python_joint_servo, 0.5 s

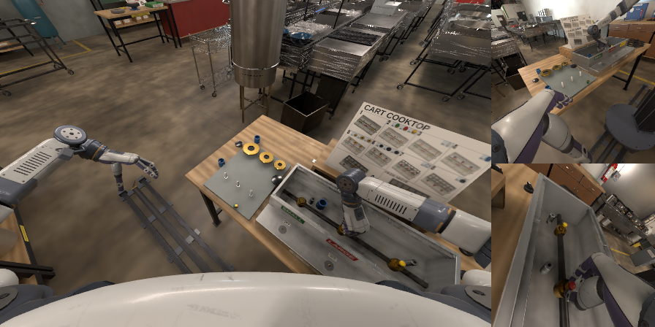R joints 32 62 -63 101 71 -105 -163, 323 -400 863, 0 1 -100, -94 -34 0, 5, tips 15 32 124, 15 61 126, 6 43 74, -10 40 66, -21 40 60. L joints 38 67 -43 77 119 -87 -52, 442 391 1012, -44 -23 -87, -47 88 0, 96, tips 15 12 123, 21 -106 124, 4 -106 125, -13 -107 122, -28 -104 102. Torso joints 819. Base. Head 0 52. Camera 125 0 1523, 62 0 -79, 0 -100 0
right.servo_j([0.558, 1.090, -1.094, 1.759, 1.246, -1.834, -2.850])
right.gripper.move(0.005)
right.move_thumb(0.015, 0.032, 0.124)
right.move_index(0.015, 0.061, 0.126)
right.move_middle(0.006, 0.043, 0.074)
right.move_ring(-0.010, 0.040, 0.066)
right.move_little(-0.021, 0.040, 0.060)
left.servo_j([0.662, 1.169, -0.743, 1.347, 2.077, -1.523, -0.913])
left.gripper.move(0.096)
left.move_thumb(0.015, 0.012, 0.123)
left.move_index(0.021, -0.106, 0.124)
left.move_middle(0.004, -0.106, 0.125)
left.move_ring(-0.013, -0.107, 0.122)
left.move_little(-0.028, -0.104, 0.102)
torso.move(0.819)
base.move(0.000, 0.000, 0.000)
head.move(-0.001, 0.907)

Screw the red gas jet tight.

right.servo_j([0.484, 1.122, -0.961, 1.641, 1.508, -1.719, -2.517])
right.gripper.move(0.000)
right.move_thumb(0.017, 0.051, 0.117)
right.move_index(0.019, 0.040, 0.117)
right.move_middle(0.007, 0.043, 0.069)
right.move_ring(-0.010, 0.040, 0.062)
right.move_little(-0.020, 0.040, 0.055)
left.servo_j([0.661, 1.170, -0.743, 1.349, 2.077, -1.522, -0.912])
